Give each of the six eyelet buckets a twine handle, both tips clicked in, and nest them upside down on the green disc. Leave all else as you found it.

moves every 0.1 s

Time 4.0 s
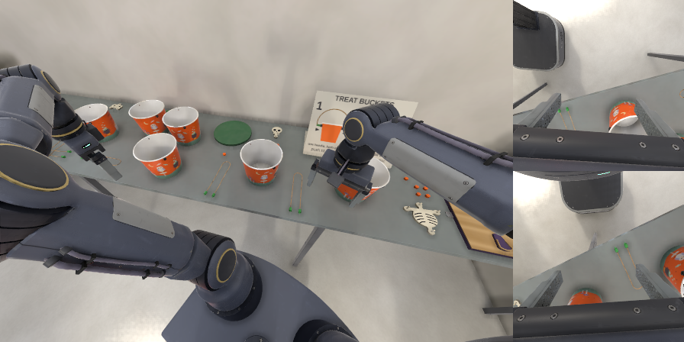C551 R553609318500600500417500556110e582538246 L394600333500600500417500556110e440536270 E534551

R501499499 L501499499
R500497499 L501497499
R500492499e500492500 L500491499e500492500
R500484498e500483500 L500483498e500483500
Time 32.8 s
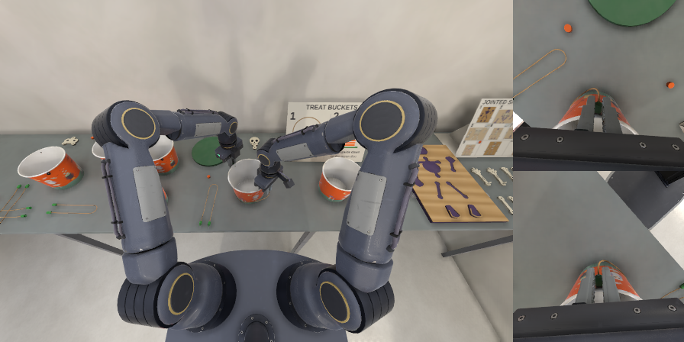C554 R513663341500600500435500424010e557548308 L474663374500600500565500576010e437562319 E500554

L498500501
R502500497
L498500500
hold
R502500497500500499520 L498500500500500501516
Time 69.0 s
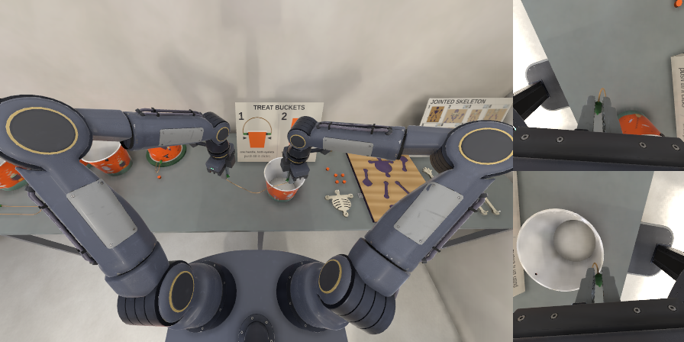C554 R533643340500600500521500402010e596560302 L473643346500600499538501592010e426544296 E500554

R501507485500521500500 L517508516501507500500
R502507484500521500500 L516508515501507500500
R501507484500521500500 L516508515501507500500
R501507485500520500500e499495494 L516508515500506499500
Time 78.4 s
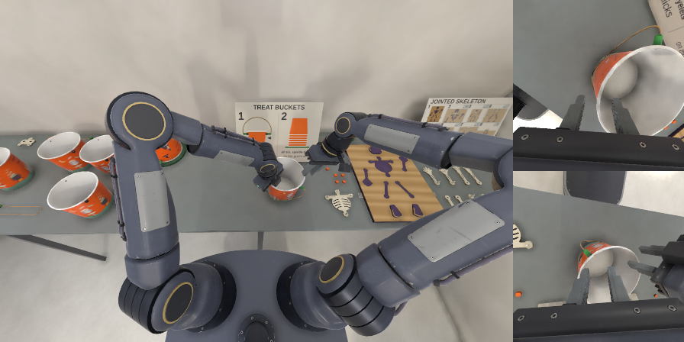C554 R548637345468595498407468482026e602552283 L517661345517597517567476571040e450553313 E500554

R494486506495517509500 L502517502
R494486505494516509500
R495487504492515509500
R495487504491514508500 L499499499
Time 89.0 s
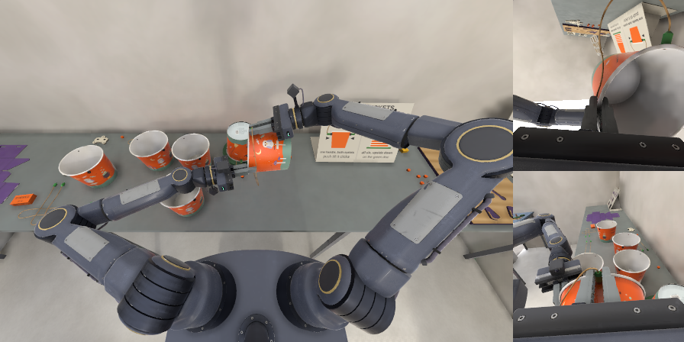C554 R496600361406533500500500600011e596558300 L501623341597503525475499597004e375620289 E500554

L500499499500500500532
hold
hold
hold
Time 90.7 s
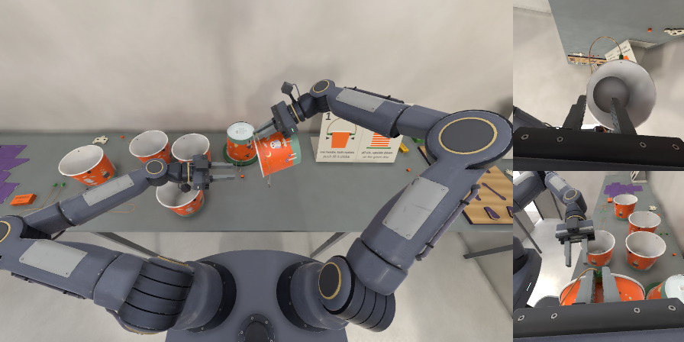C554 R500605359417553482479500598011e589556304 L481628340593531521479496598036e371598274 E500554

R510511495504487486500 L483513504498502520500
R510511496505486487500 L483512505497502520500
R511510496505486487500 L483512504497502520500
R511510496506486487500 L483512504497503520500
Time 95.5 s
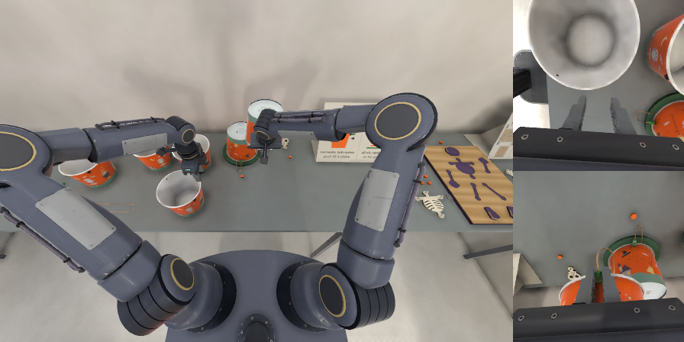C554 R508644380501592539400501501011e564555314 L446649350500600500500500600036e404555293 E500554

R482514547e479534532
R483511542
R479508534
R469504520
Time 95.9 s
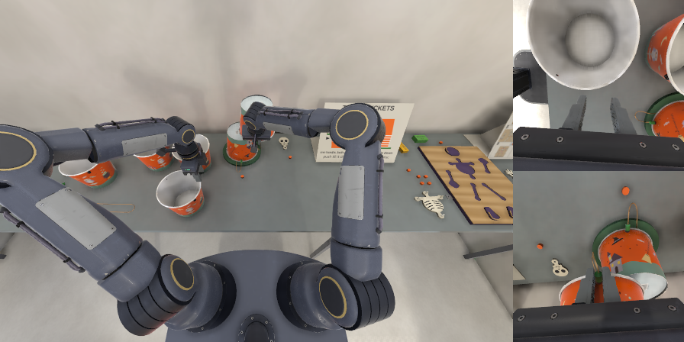C554 R500649397501592539400500501011e554568324 L446649350500600500500500600036e404555293 E500554

R461503509
R458503502
R462507499
R477520499
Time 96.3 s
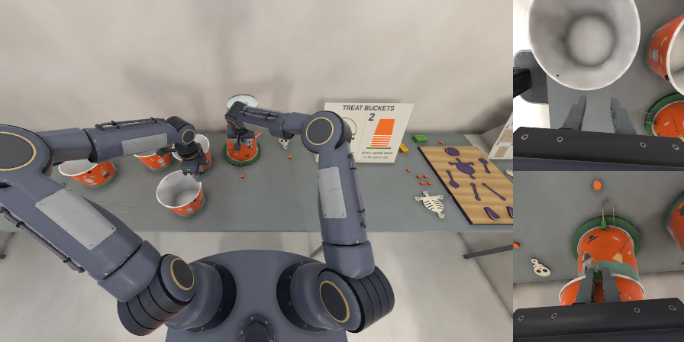C554 R484652400501592539400501501011e541574327 L446649350500600500500500600036e404555293 E500554

R490534499e489522508
R499541500
R501542499
R500541498
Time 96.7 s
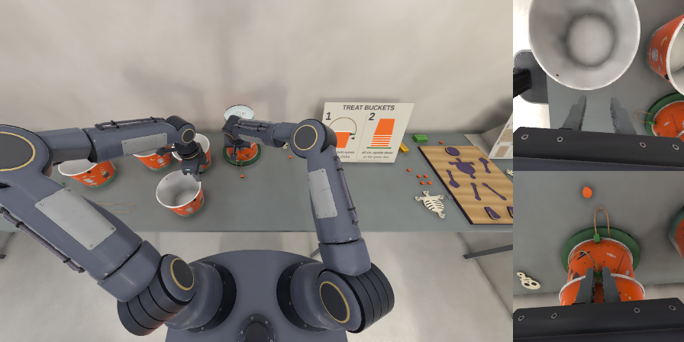C554 R481667400501592539400501501011e537582330 L446649350500600500500500600036e404555293 E500554

R500540498
R500532499
R501525499
R501517499
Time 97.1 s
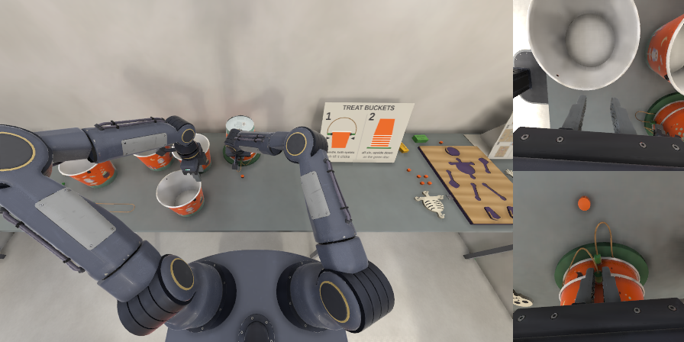C554 R481681399501592540400500501011e534589332 L446649350500600500500500600036e404555293 E500554

R501513499
hold
R501502499
hold
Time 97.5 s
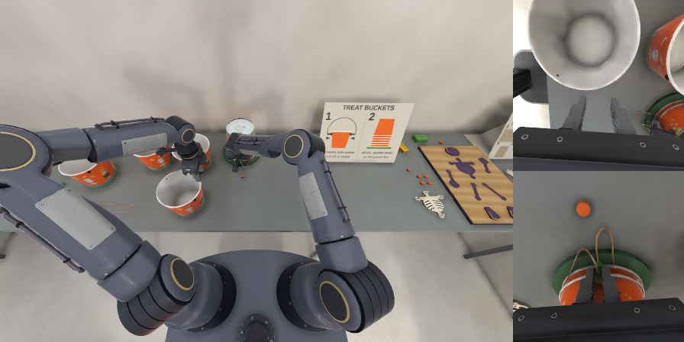C554 R481685400501592540400500501011e533591333 L446649350500600500500500600036e404555293 E500554

hold
R501500499499500500515 L512499494
L522499490500499500500
L519499492
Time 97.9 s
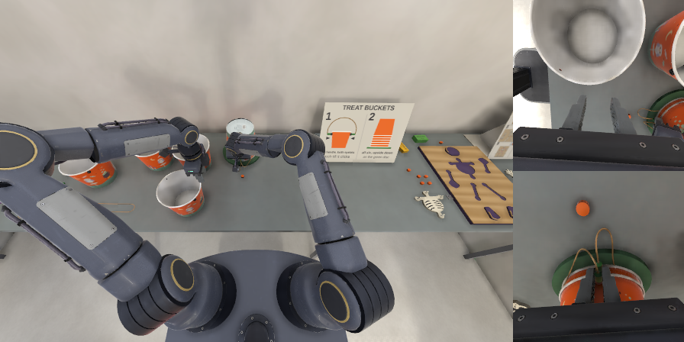C554 R481685400501592539400500501011e533592333 L450649348500600500499500600036e406555294 E500554

R502499496500500500500
R501490486e506488498
R502478476500501500508
R509473470499503501500 L501499498
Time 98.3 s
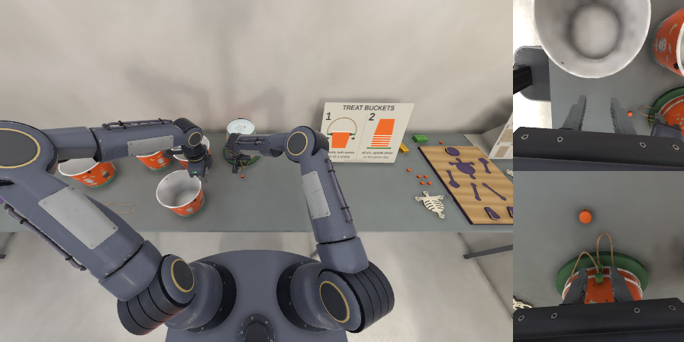C554 R481681395501592539400500501034e535586332 L452649347500600500499500600036e406554294 E500554

R520476471498507502500
R535479473496513503500
R548482474494517503500
R553484475494519504500e539474489
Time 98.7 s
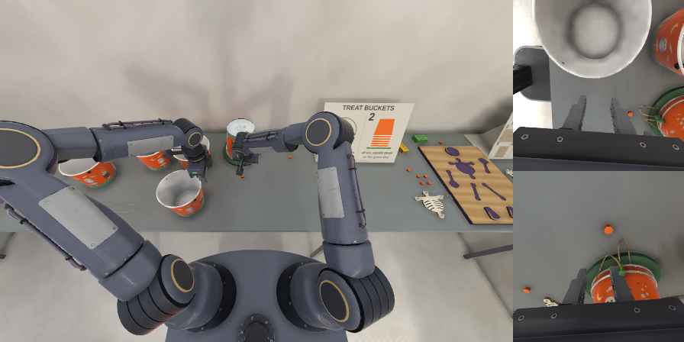C554 R494673384503594535401497517034e545573327 L452649347500600500499500600036e406554294 E500554

R555484474494520504500e541476486
R554484474493520504500
R552484475493520504500
R553483475494520504500
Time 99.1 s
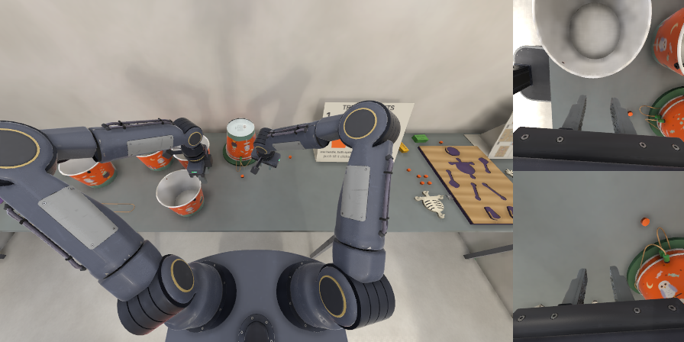C554 R515666374506596526410494543034e561562320 L452649347500600500499500600036e406554294 E500554

R554483475494520504500
R552484475493519504500
R553484474493520504500e536485473
R552484474493520504500
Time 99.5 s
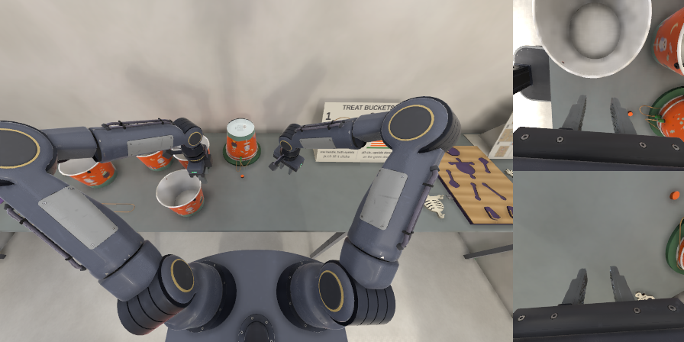C554 R536659364506599516426494567034e575554309 L452649347500600500499500600036e406554294 E500554

R553483474494520504500
R552483475494520504500
R552483475494519504500
R551484476493519504500
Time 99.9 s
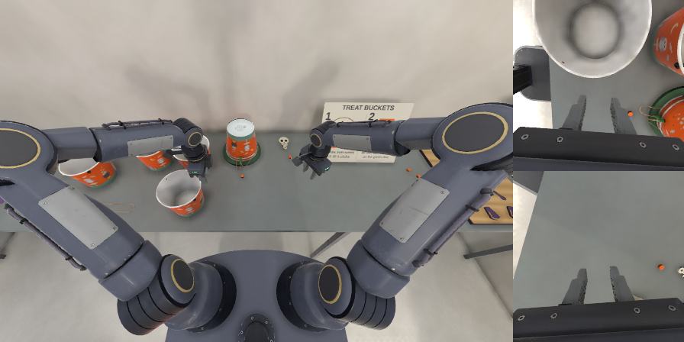C554 R555654355503600507445496583034e586548295 L452649347500600500499500600036e406554294 E500554

R547485477494518504500
R530490485496512502500
R511496493
R501499499
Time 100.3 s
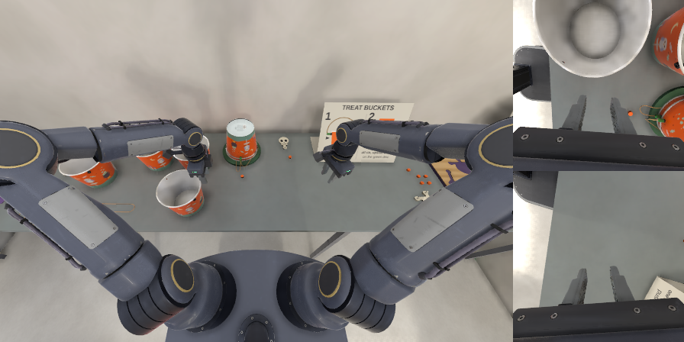C554 R570649348500600500463500593034e589545287 L451649348500600500499500600036e406554295 E500554

hold
hold
B500503500
B500507500
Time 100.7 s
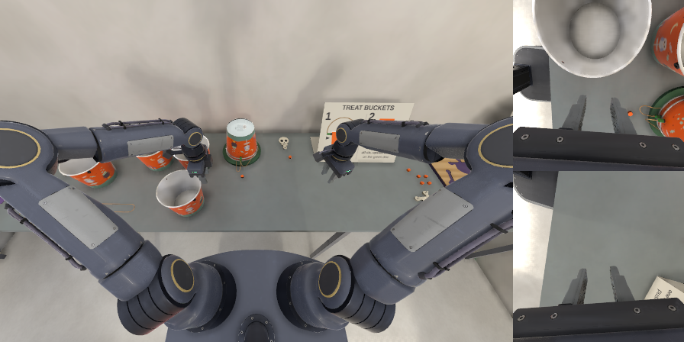C554 R570649348500600500463500593034e589545287 L451649347500600500499500600036e405554294 E500554

B500513500
B500519500
B500525499
B500530499
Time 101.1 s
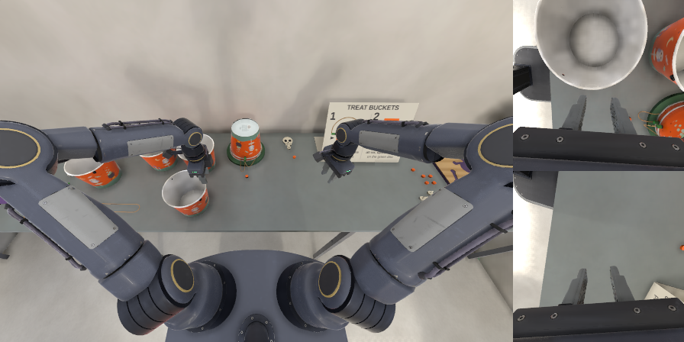C554 R570649348500600500463500593034e589545287 L451649347500600500499500600036e405554294 E500554

B500535500
B500540500
B500546499
B501549499
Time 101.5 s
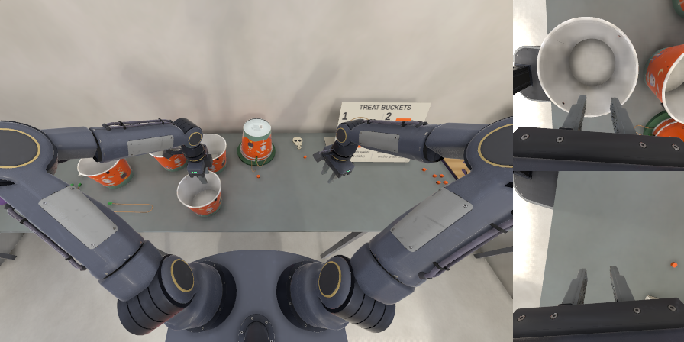C554 R570649348500600500463500593034e589545287 L451649347500600500499500600036e406554294 E500554

B501554499
B500558499
B500563499
B500565499
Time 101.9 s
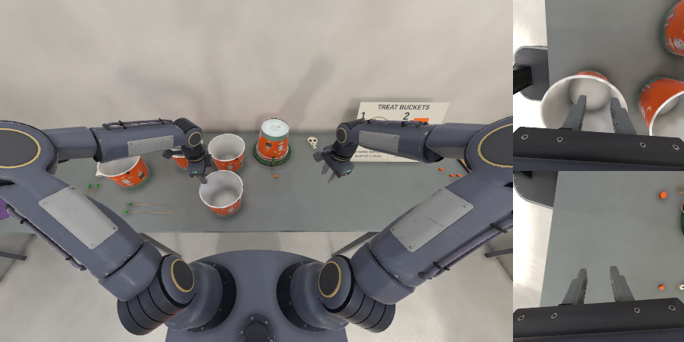C554 R570649348500600500463500593034e589545287 L451649347500600500499500600036e406554294 E500554

B500568499
B500571499
B501574499
B501575499
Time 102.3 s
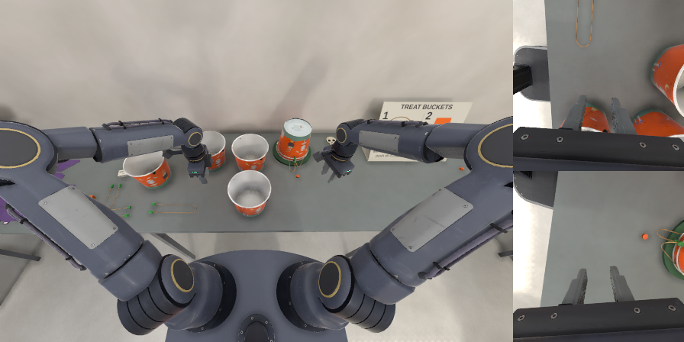C554 R570649348500600500463500593034e589545287 L451649348500600500499500600036e406554294 E500554

B500576499
B500578498
B500580498
B501580499
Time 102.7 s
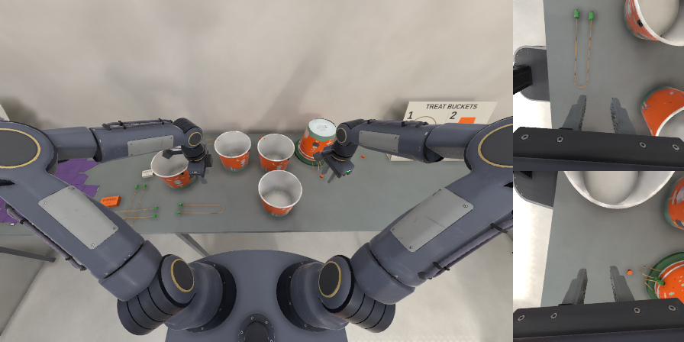C554 R570649348500600500463500593034e589545287 L451649347500600500499500600036e406554294 E500554

B500580499
B500578499
B500577499
B501576499
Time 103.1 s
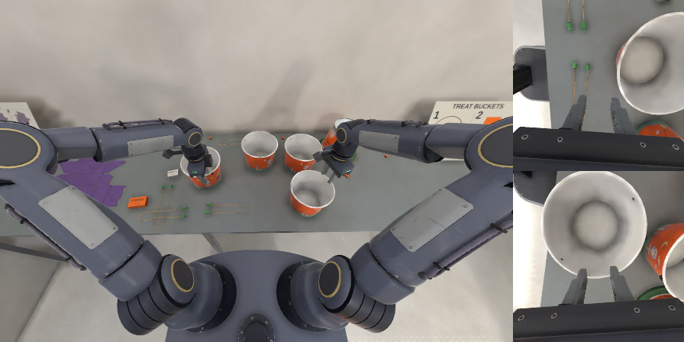C554 R570649348500600500463500593034e590545287 L452649347500600500499500600036e406554294 E500554

B501574499
B500573499
B500571499
B500568498
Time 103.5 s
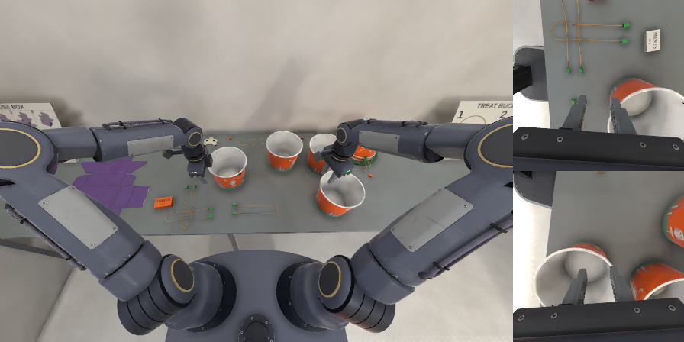C554 R570649348500600500463500593034e590545287 L452649347500600500499500600036e406554294 E500554

B501564499
B500561499
B500555499
B500551499
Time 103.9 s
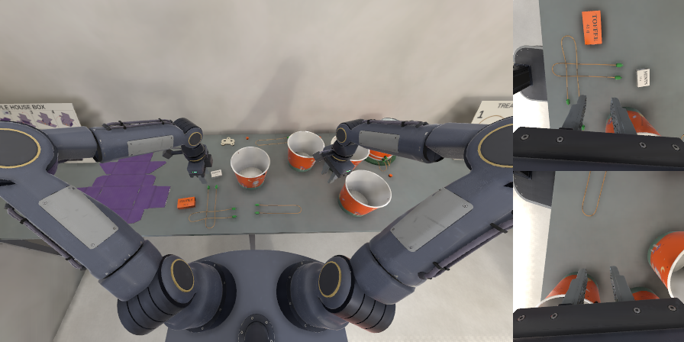C554 R571649348500600500463500593034e587545286 L452649347500600500499500600036e404554294 E500554

B501547499
B500543499
B500538499
B500533500
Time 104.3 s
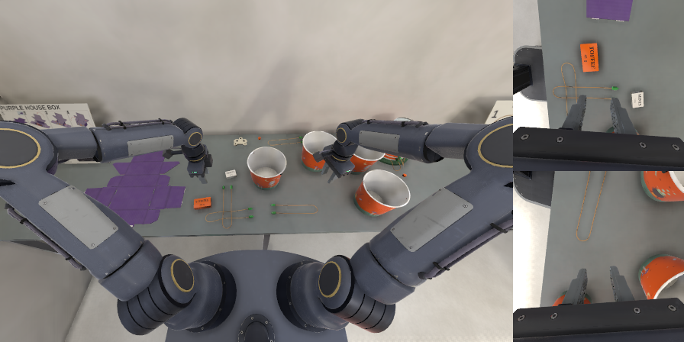C554 R571649348500600500463500593034e590545287 L452649347500600500499500600036e406554294 E500554

B500528500
B500522500
B500517500
B500511500
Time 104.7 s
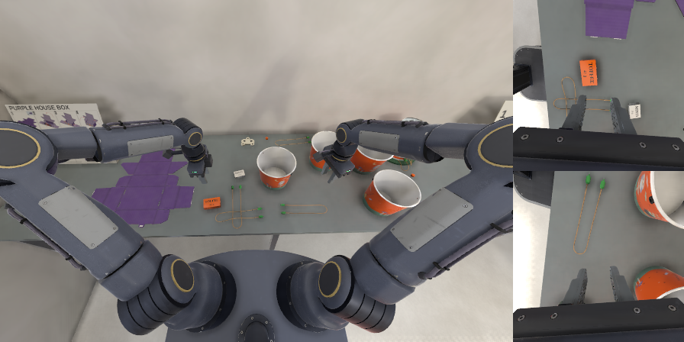C554 R571649348500600500463500593034e590545287 L452649347500600500499500600036e406554294 E500554

hold
hold
hold
L515513491500499500489
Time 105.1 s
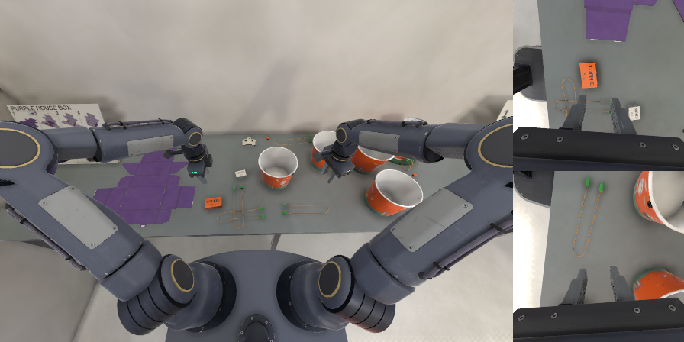C554 R570649348500600500463500593034e589545287 L451649347500600500499500600036e406554294 E500554

L529527484500498500500
L538535480500498500500
L537534480500498500500
L536534480500498500500
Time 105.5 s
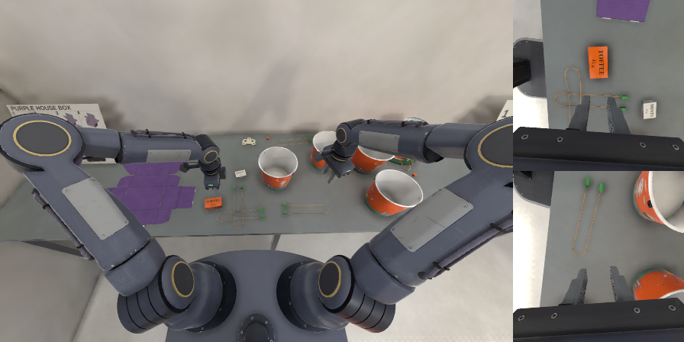C554 R570649348500600500463500593034e589545287 L464661341500600500496500600025e411558304 E500554

L537535479500498500500
L536534480501498500500e527518532
L536534479500498500500
L536534480500497499500
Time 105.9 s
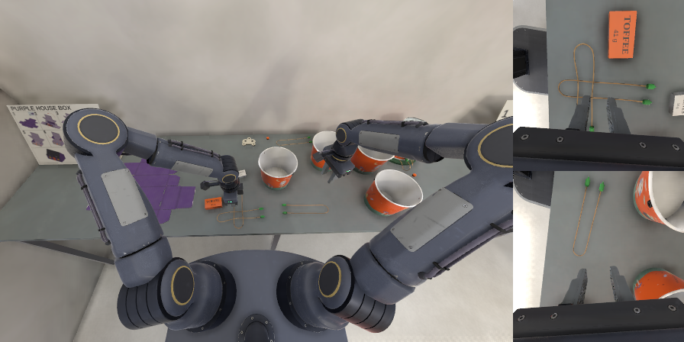C554 R570649348500600500463500593034e589545287 L479676333499600500493500600025e423565317 E500554

L535532481
L523520487
hold
hold
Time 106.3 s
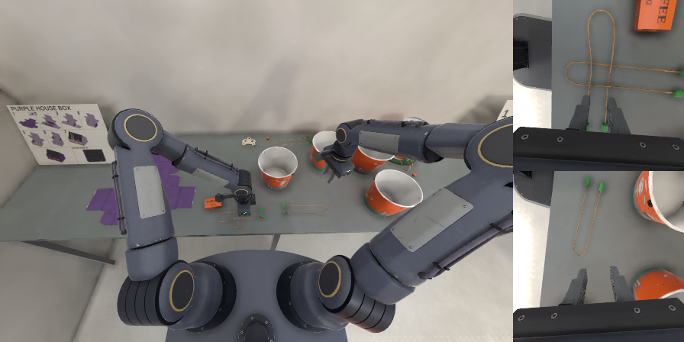C554 R570649348500600500463500593034e589545287 L489685328500600500491500600025e433571324 E500554

hold
hold
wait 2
L498499500
hold
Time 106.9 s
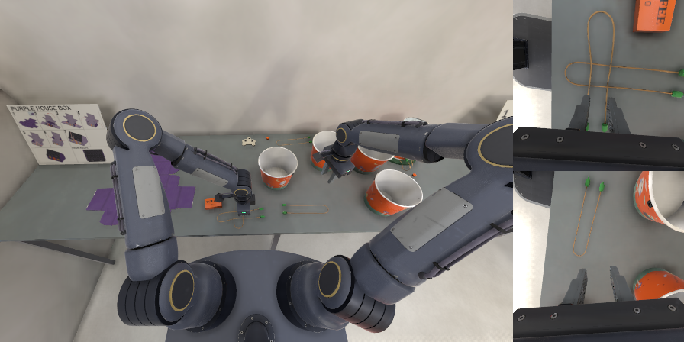C554 R570649348500600500463500593034e589545287 L489685328500600500491500600025e433571324 E500554

hold
hold
L510500498
L520500496
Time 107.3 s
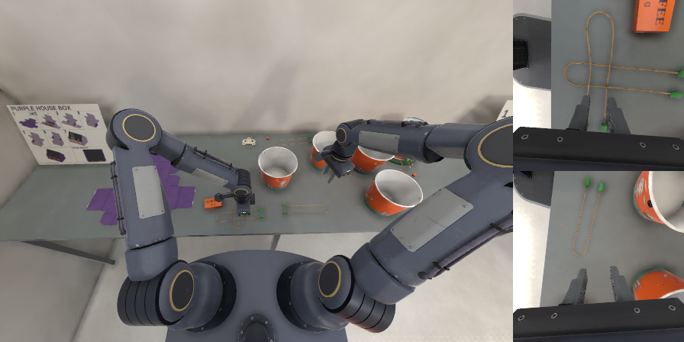C554 R570649348500600500463500593034e590545287 L490685328500600500491500600025e434571324 E500554

L525499496
L523499496
L515499497
hold
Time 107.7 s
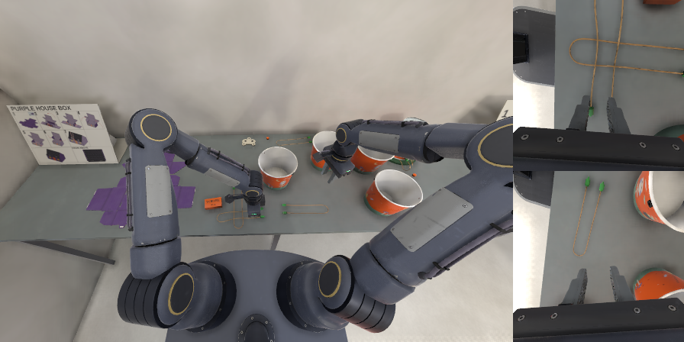C554 R570649348500600500463500593034e589545287 L499685327500600500491500600025e441572326 E500554

hold
hold
L499500499
hold
hold
L499500499
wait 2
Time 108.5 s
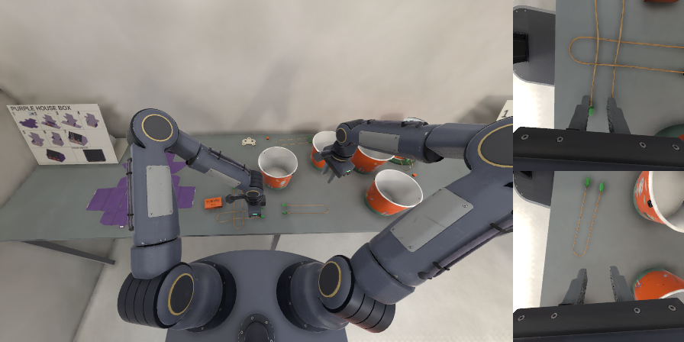C554 R570649348500600500463500593034e589545287 L499685327500600500491500600025e442572327 E500554

hold
R493499501500500500491 L523499496e518507505
R489500502 L542499493e533512508
R491500502 L535500494
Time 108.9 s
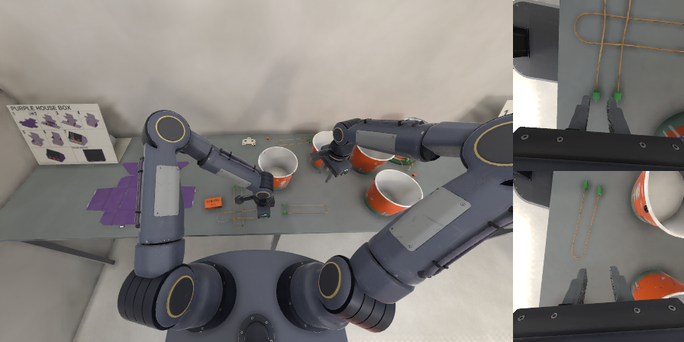C554 R568649349500600500463500593034e589545288 L509685325500600500491500600025e448574328 E500554

L514500497
L501499499
hold
hold
hold
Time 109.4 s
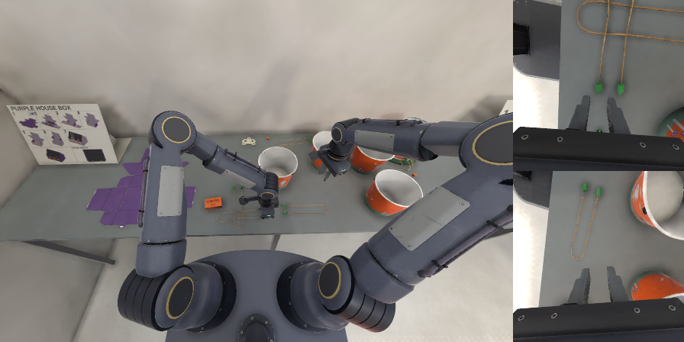C554 R567649349500600500463500593025e588545288 L511685325500600500491500600025e451575329 E500554

L493510499500498500500
L486520498500497500500
L486522497
L491518498
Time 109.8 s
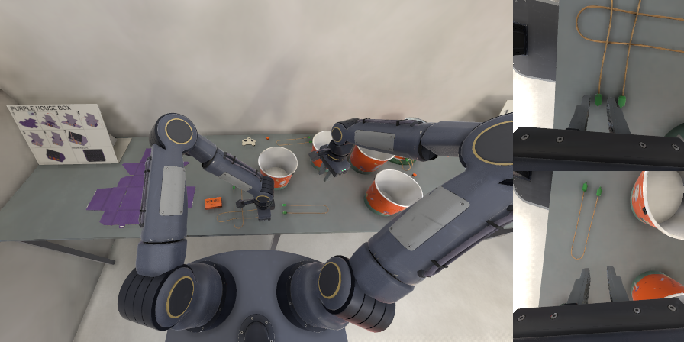C554 R567649349500600500463500593025e589545288 L507691325500600500489500599025e451578330 E500554

L496511498
hold
hold
L499499499500500500475
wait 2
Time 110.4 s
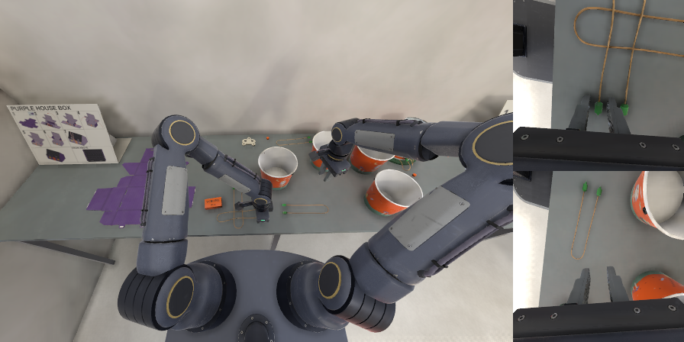C554 R567649349500600500463500593025e589545288 L506694324500600500489500599025e451579331 E500554

L500499500
hold
hold
hold
hold
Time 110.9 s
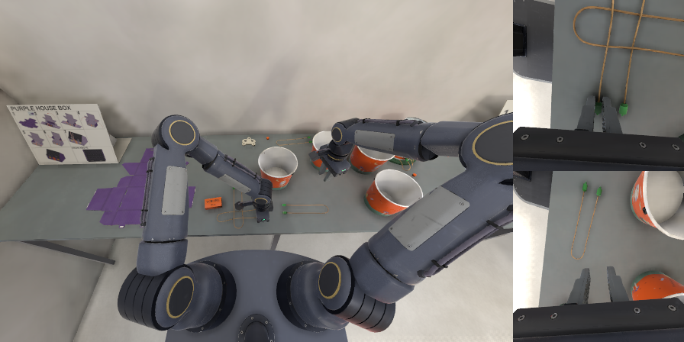C554 R567649349500600500463500593025e589545288 L506694325500600500489500599010e451579331 E500554

L499478499
L498456500
L495447505e475470483
L491450509500501500500e472475483
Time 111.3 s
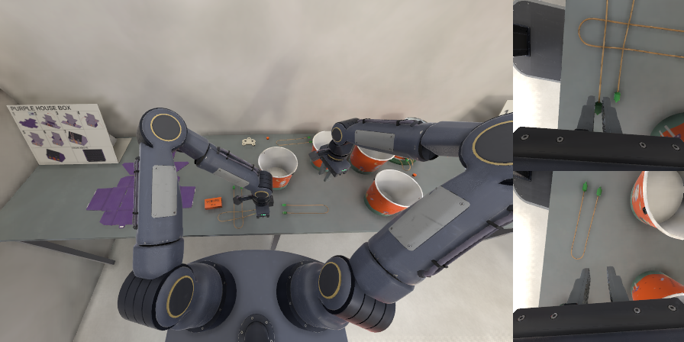C554 R567649349500600500463500593025e588545288 L505680326500600500489500599010e445570326 E500554

L487454514e472480484
L485455517500501500500e473481483
L484458518500501501500e475484483
L484458519500501501500
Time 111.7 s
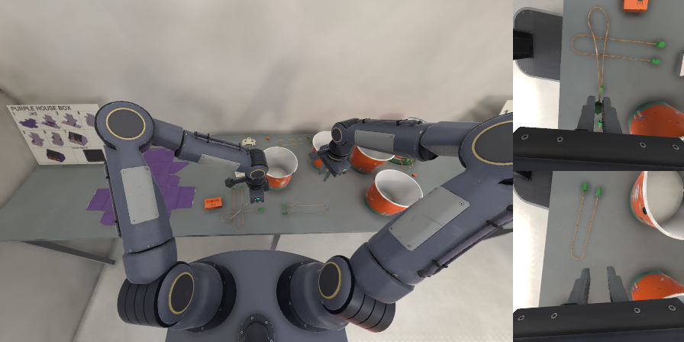C554 R567649349500600500463500593025e589545288 L500662332500600500490500600010e434562319 E500554

L484457519500502500500
L484456519
L483456519500501500500
L483457519500501501500
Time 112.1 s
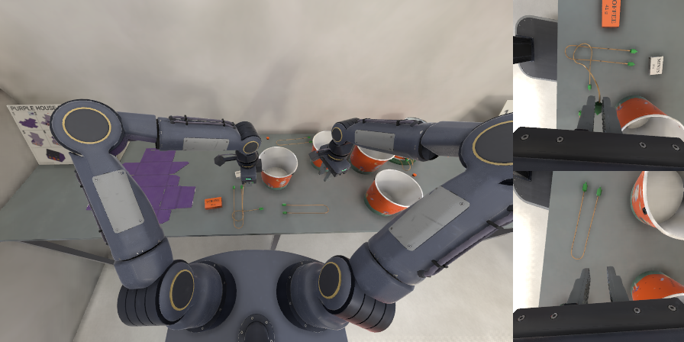C554 R567649349500600500463500593025e589545288 L493644340500600500492500600010e427556311 E500554

L485458518e489493488
L485457518500501500500
L486455517500502500500
L487456515
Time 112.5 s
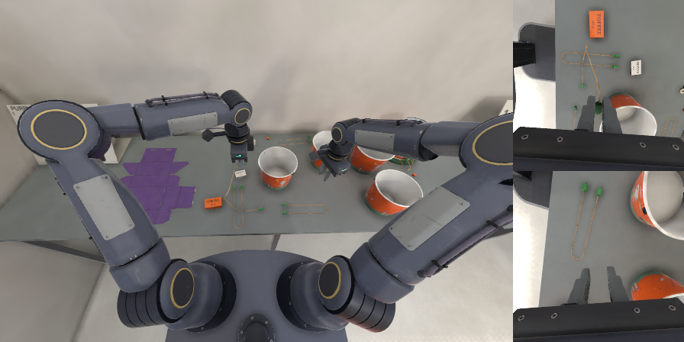C554 R567649349500600500463500593025e589545288 L487626348500600500494500600010e423553305 E500554

L489458512500501500500
L490460511500501500500
L491461509
L492461508500501501500
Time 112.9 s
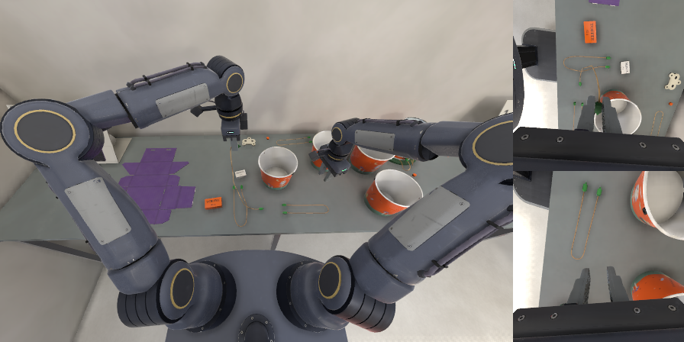C554 R567649349500600500463500593025e589545288 L483609353500600500496500600010e423550302 E500554

L493461507501502500500e505498500
L495461506e506499502
L494461506500501500500
L494459506
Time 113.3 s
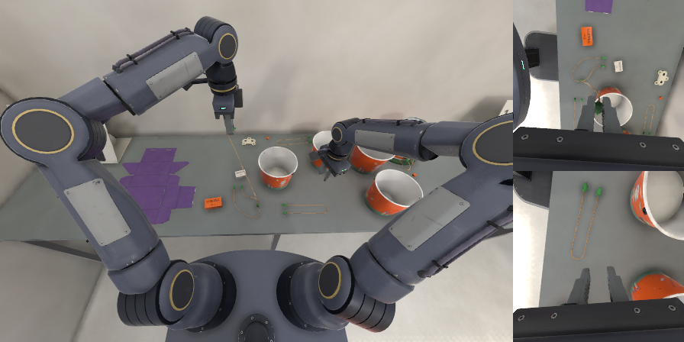C554 R567649349500600500463500593025e589545288 L481595356500600500498500600010e426549302 E500554

L494460505500501501500
L495463505
L496477502500501500500
hold
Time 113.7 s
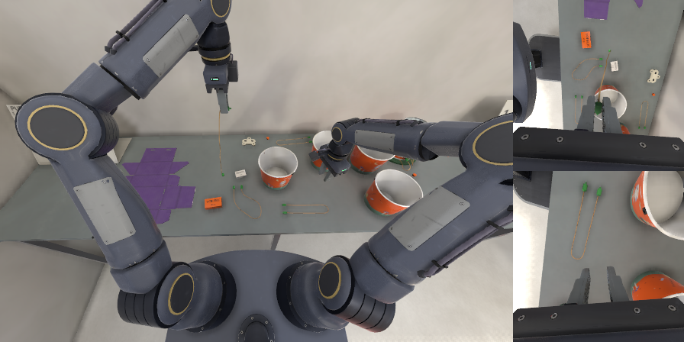C554 R567649349500600500463500593025e589545288 L479579359500600500499500600010e431548303 E500554

L499500499
L500500499
hold
hold
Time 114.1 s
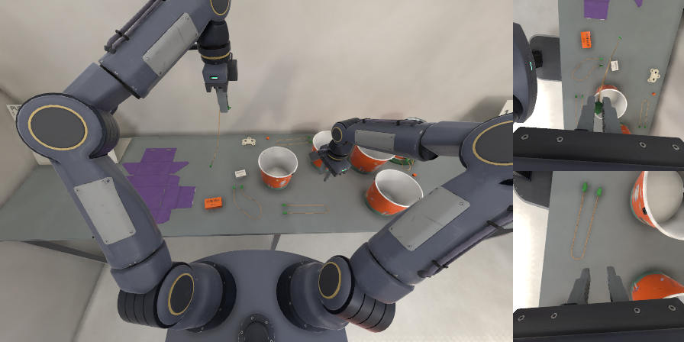C554 R567649349500600500463500593025e589545288 L479579359500600500500500600010e431548303 E500554

hold
hold
hold
hold
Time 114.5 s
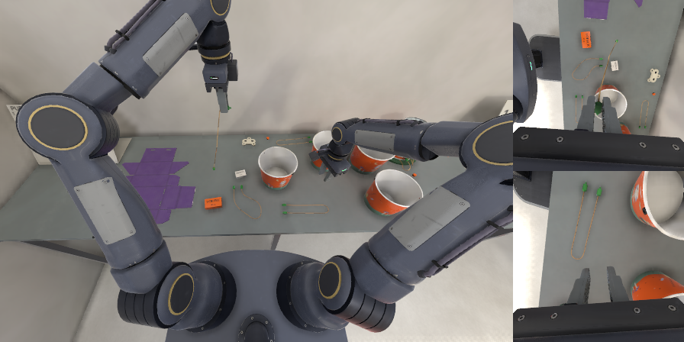C554 R567649349500600500463500593025e589545288 L479579359500600500500500600010e431548303 E500554

hold
hold
hold
hold
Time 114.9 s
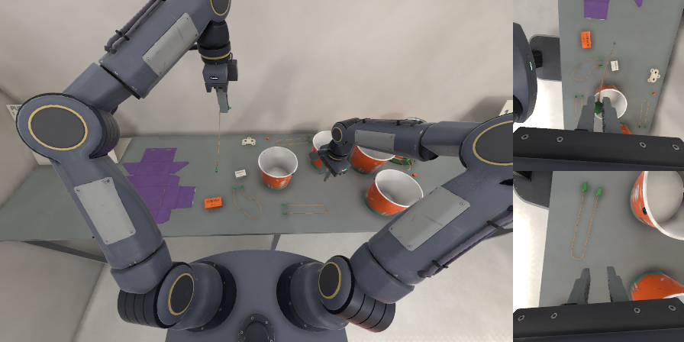C554 R567649349500600500463500593025e589545288 L479579359500600500500500600010e431548303 E500554

hold
hold
hold
hold
